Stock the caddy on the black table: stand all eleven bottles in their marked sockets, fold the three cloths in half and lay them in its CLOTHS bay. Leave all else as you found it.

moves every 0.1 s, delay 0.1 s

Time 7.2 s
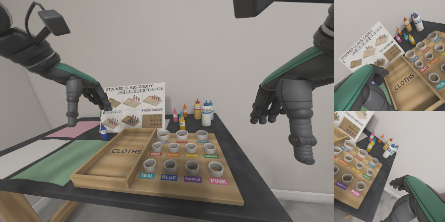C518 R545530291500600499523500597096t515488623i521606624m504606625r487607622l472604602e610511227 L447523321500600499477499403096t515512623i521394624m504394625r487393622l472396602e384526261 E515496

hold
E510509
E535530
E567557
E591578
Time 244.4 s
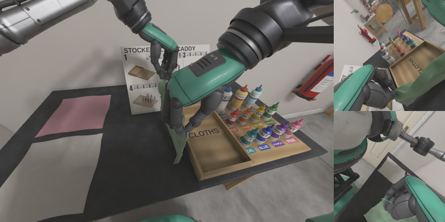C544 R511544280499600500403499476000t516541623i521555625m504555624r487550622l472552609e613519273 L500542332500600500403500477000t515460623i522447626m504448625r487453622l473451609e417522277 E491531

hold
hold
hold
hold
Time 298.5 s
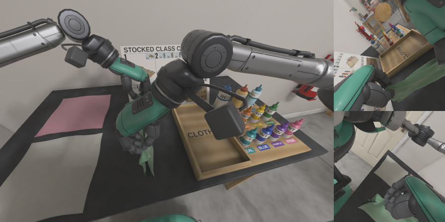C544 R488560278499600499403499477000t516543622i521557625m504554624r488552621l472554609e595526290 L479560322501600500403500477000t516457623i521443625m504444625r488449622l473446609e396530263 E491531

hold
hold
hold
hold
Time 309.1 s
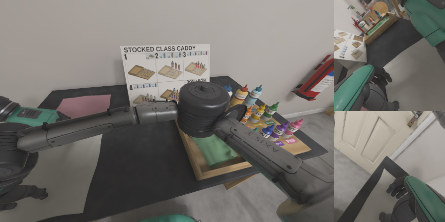C544 R416591257499600500403499476047t515516624i521578625m504578625r488578621l472580610e520540291 L408591301501600500403501477047t515484625i521422625m504422625r488422621l473420609e374538217 E491531

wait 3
L501499501
hold
L500499500
hold
hold
R501505499 L500503500
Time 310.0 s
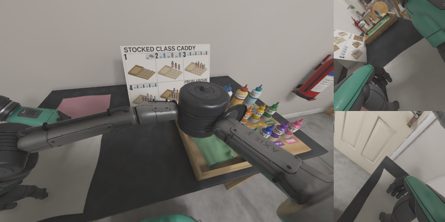C544 R416591256499600500403499476047t515516624i521578625m504578625r488578621l472580610e520540291 L409591301501600500403501477047t515484625i521422625m504422625r488422621l473420609e375538217 E491531

R501510497e500509499 L500508501
R501511496e499514498 L500510501
R500509496500500499500e499514497 L500510500501500499500
R500507497 L500508499
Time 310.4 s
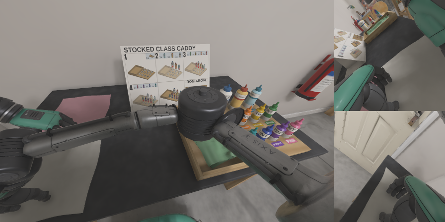C544 R416594256499600500403499476047t515516624i521578625m504578625r488578621l472580610e520544291 L408594301501600499403501477047t515484625i521422625m504422625r488422621l473420609e375539217 E491531

R500505499 L500506499
R500504499 L500505499
R501505500 L500504500
L500502500
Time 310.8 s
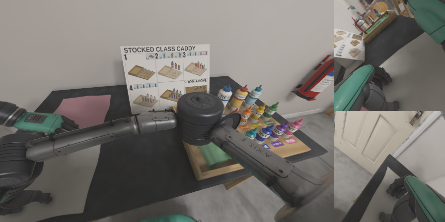C544 R416596255499600500403499476047t515515624i521577625m504577625r488578621l472580610e519546290 L408597301502600500403502477047t515484625i521422625m504422625r488422621l473420609e374539217 E491531

hold
Rm501501501
Ri500501501
Rt500503500i500498500m501498500r500497500l500499499 Lt500495500i500503500m500502500r500503500l500502500
R501505500500500499500t500508500i500492500m500492500r500492500l500494499 Lt500493500i500508500m500508500r500508500l500507500
Rt500502500i500498500m500498500r500494500l500494500 Li500511500m500511500r500511500l500511500
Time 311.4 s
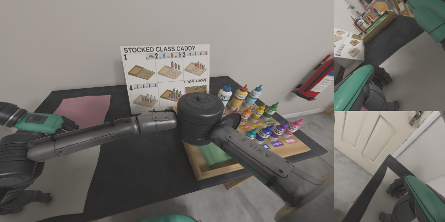C544 R416596255498600500403499476046t515516624i521577625m504577625r488578621l472580609e520546290 L408597301502600500403502477046t515484625i521423625m504422625r488422621l473420609e374539217 E491531

R501505500t500509499i500496499r500496500l500495500 Li500505500m500505500r500505500l500504500
Rt501516497i500491498m500499499r500498500l500496500 Lt500494499i500504500m500504500r500504500l500504500
Rt501520496i500489498m500497499 Lt500493499
Rt502517497i500491499
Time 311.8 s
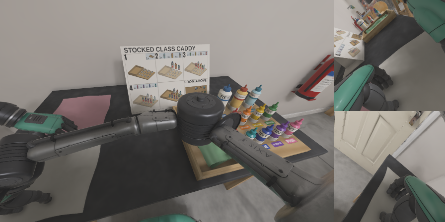C544 R416596255499600500403499476041t515518624i520575625m504574625r488571621l472573609e520546290 L408597301501600500403502477034t515481625i521432625m504431625r488431621l472429610e374539217 E491531

Rt501509498i500491499m500495499r500497500l501498500 Lt500494500
Rt500505500i500491500m500495500r500496500l501497500
Ri500491499l500497500 Lt501496500i500502500r500502500l500503500
Rt500504499i500490498m500497500r500496500l500496500 Lt501489498i500506499m500503500r500507500l500507500
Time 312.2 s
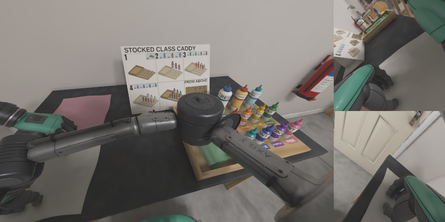C544 R416596255498600500403498476018t516537621i520570625m504569624r488568621l473570609e520547290 L408597301502600500403502477030t514479625i521434625m504433625r488433621l472431610e375539217 E491531

Rt500504499i500489498m500496500r500496500l500496500 Lt502482496i500509498m500505499
R500500500500500500500i500489498l500496500 L500500500500500500500m500505499r500505500l500505500
Rt500502500m500497500r500498500 Lt501489497i500505499m500504499r500503500l500503500
Rt500503500i500494499m500497500r500497500l500497500 Li500503500m500504500r500503500l500503500
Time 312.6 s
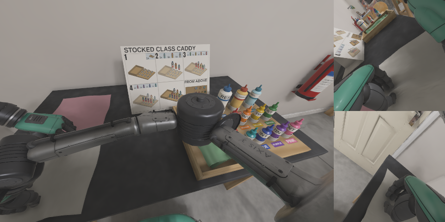C544 R416596255498600500403498476007t516541620i520563624m504564624r488563621l472565609e520547290 L408597301502600500403502477009t516463622i521442624m504437624r488440621l472438610e375539217 E491531

Ri500497500m500497500r500497500l500497500 Li500503500m500503500r500503500l500503500
Rt500503500i500497500m500497500r500497500l500497500 Lt500498500i500503500m500503500r500503500l500503500
Rt499486504i501507502m500503501r500502500l500502500 Lr500503500l500503500
Rt499484504i501510502m500506501r500507500l500507500 Lt499501501i500501500
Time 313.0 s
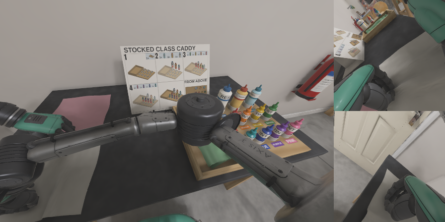C544 R416596255498600500403498476000t516544620i520557623m504561624r488560621l472561609e520547290 L408597301502600500403502477001t516459621i521445624m504442624r488444622l472442610e375539217 E491531

Rl500507500 Lt499503501r500502500l501502500
Rt499493501i500505501 Lt499504502i500500501r500502500l501502500
Rt500495501i500503501 Lt499504502i500499501m500500501
Rt500495501 Lt500504502
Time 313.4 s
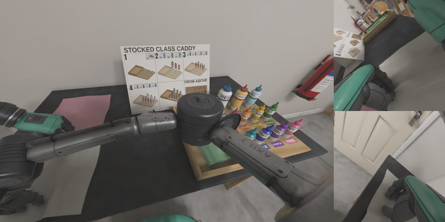C544 R415596255498600500403498476021t515530624i521565625m504566625r488566621l472568609e520546290 L408597301502600500403502477003t516462622i521446624m504443624r488446622l473445610e375539217 E491531

Ri500503501 Lt500502501m500501501r500502500l500502500
Li500497500m500498500r500499500l499500500
Rt500496500 Lt500506500i500491500m500493500r500487501l500491500
Lt500507500i500490500m500491500r500486500l500486500
Ri500503500 Lr500491499l500489500
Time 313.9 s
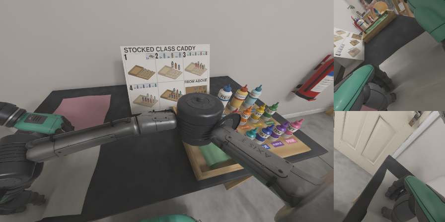C544 R415596255498600500403498476024t515527624i521566626m504566625r488567622l472569609e520546290 L408597301502600500403502477011t515467624i521441625m504440625r487444622l472444610e375539217 E491531

Rt500498501 Lr500496499l500494499
Lr500498500
R500500500t500495500i500507500m500504500r500504500l500504500 L500499500t500503500i500498500m500498500r500497500l500496500
R501497501t500488500i500510500m500510500r500510500l500510500 L501496500t500508500i500492500m500492500r500492500l500491500
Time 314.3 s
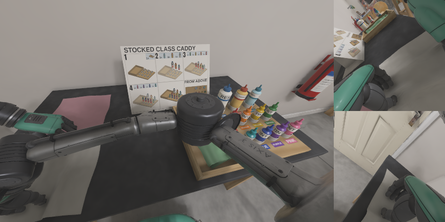C544 R415596255498600500403498476027t515525625i521568625m504566625r488567622l472569609e520546290 L408597301502600500403502477023t515472624i521434625m504434625r487434621l472432609e375539217 E491531

R503494501500500499500t500485500m500510500r500511500l500510500 L501493499t500512500i500488500m500489500r500489500l500490500
R503492500t500492500m500507500r500507500l500507500 L501492498l500492500
R502493500t500500499 L501493498
R501496500t500503500 Li500499500l500498500
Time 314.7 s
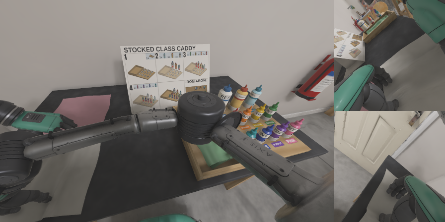C544 R416594255499600500403499476050t515512625i521578625m504577625r488578622l472579609e520545290 L409595301502600500403502477044t515482624i521423625m504424625r487423621l472422609e375538216 E491531

R500498500 L500498500
hold
Rt500501500
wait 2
R501503500 L502503500
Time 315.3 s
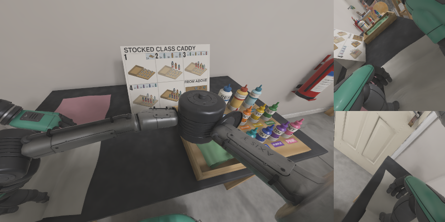C544 R416593255499600500403499476047t515516624i521578625m504578625r488578622l472580609e520545291 L409594301502600500403502477047t515484624i521422625m504422625r487422621l472420609e375538216 E491531

R502506500 L503506501
R501507500 L503507501
R501506500 L502506500
R500504500 L501505499
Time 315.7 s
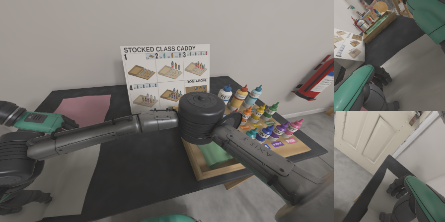C544 R417595255499600500403499476047t515516624i521578625m504578625r488578622l472580609e520546291 L410596301502600500403502477047t515484624i521422625m504422625r487422621l472420609e375539217 E491531

R500503500 L500503500
L500501500
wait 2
Rt500503500i500497500m500498500r500497500l500497500 Lt500497500i500502500m500503500r500502500l500503500
Rt500509500i500492500m500492500r500492500l500491500 Lt500492500i500508500m500508500r500508500l500509500
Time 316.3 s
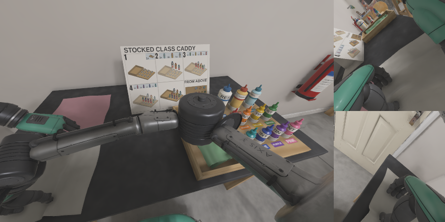C544 R417596255499600500403499476047t515515624i521578625m504578625r488578622l472580609e520547291 L410597301501600500403502477047t515484624i521422625m504423625r487422621l472420609e374539217 E491531

Rt500512500i500488500m500488500r500488500l500488500 Lt500488500i500511500m500512500r500512500l500512500
Rt500512500i500488500m500488500r500489500l501489500 Lt500489500i500511500m500512500r500511500l500511500
Rt500503499i500498499m500499500r500495500l501496500 Lt500491500i500504500m500506500r500505500l500505500
Rt501511497i500494498m500498499r500495500l500496500 Lt500497500i500504500m500504499r500503500l500503500
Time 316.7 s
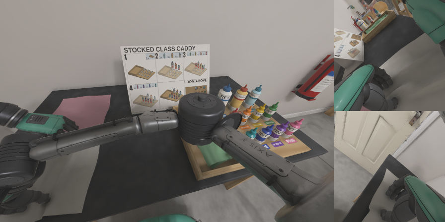C544 R417596255499600500403499476029t515523625i521569626m504566625r488567622l472568609e520547291 L410597301502600500403502477027t515475624i521433625m504433626r487434621l472432609e374539217 E491531

Rt502518496i500490498m500496499r500496500l500496500 Lt500497500
Rt502519496i500489498m500495499 Lt500498499r500505500l500505500
Rt501511497 Lt501491498i500504499m500503500r500505500
Rt500506498i500494498m500497499r500497500l500498500 Lt501485496i499508498m500505499l501504500
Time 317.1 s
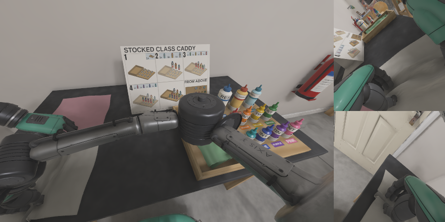C544 R417596255499600500403499476008t516539621i521561624m504562624r488561622l472563609e520547291 L410597301502600500403502477020t515471624i521436625m504436625r487437621l472436609e375539217 E491531

Ri500496499m500497500l500497500 Lt501486496r500502500
Rt500501500 Li500506498m500504499r500502500l500502500
Rt500499501i500498500r500498500l500498500 Lt500499500i500502500m500502500r500503500l500502500
Rt499497502i500499501r500498500l500498500 Lt499504502i500500501l500502500
